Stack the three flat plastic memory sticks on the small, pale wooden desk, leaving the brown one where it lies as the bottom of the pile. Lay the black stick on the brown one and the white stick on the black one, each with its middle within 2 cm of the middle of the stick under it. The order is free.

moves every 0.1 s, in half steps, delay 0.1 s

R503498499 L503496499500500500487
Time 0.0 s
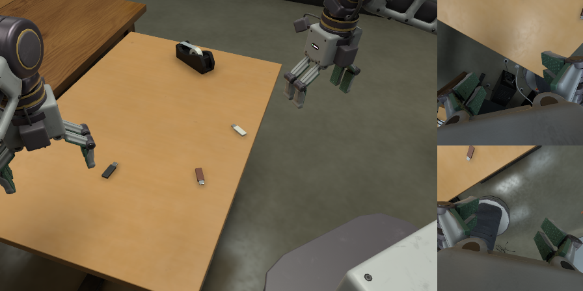C544 R557609404501600500588500548112e653580404 L437617352501600500587499549112e431600260

L502504508500506500500
L503514523500514500476e500494516
L505528543500520500500e499482530
L507538562500524500483e499474544
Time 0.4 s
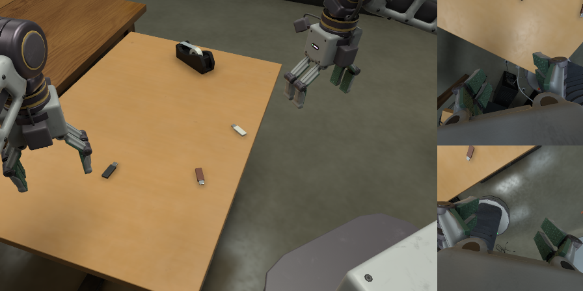C544 R557609404501600500588500548112e653580404 L437619356501600500590499543087e431600261

L507550579502528501500e505490561
L506554585502532501482e512506570
L506560587502534501500e519518578
L508558588502536501482e524520582
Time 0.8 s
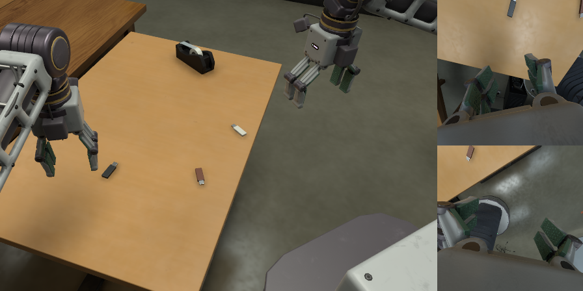C544 R557609404501600500588500548112e653579404 L438631372501600499597499522062e432597273

L508560588502536501500e528518582
L506560587503536502488
L507564583503536502500
L506572576503534502500
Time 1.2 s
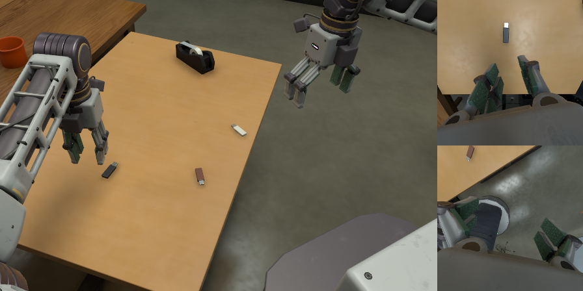C544 R557609404501600500588500548112e653579404 L439644391501600499600499496041e437601289

L505574566502532501500
L505576554501530503500
L504566540502526504500
L504552525503524502500
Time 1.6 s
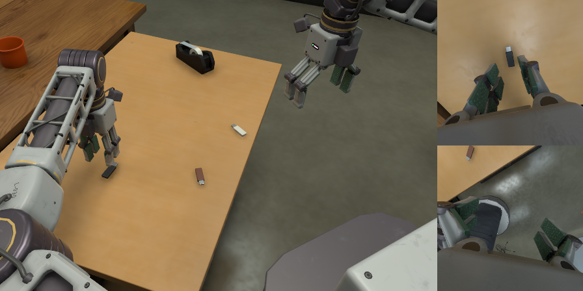C544 R557609404501600500588500548112e654579404 L440661405500600499596499474041e445605303

L501530514503516499500
L501512505
L503500499502502501500
hold
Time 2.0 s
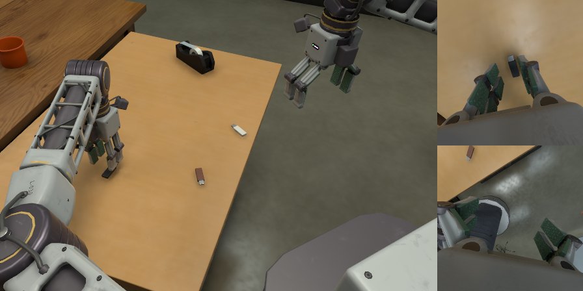C544 R557609404501600500588500548112e654579403 L440667408501600500594499465041e448607307

hold
L500504496
L503516490
L505524487
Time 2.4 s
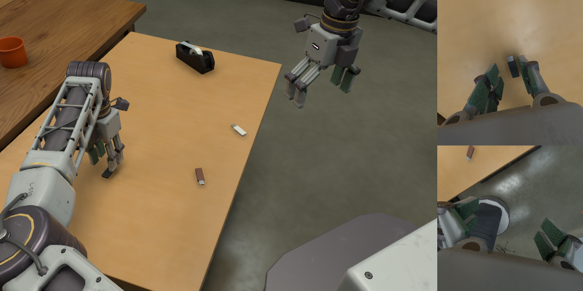C544 R557609404501600500588500548112e654579403 L440668408500600500593500464041e448608306

L507526488
L505522491
L503516495
L499508497
